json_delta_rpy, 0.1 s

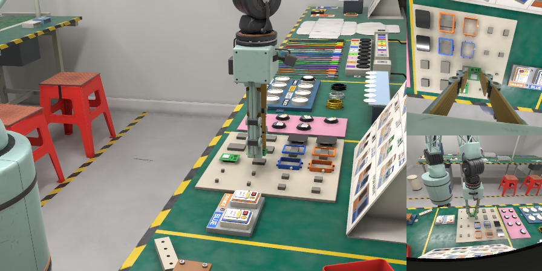R 379 -519 872, 0 0 -100, -100 0 0, 38. Camera -788 -753 1371, 89 28 -37, 28 -96 -4

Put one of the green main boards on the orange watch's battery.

{"arm": {"position": {"x": -19.4, "y": -1.2, "z": -0.4}, "grip": 0.20}}
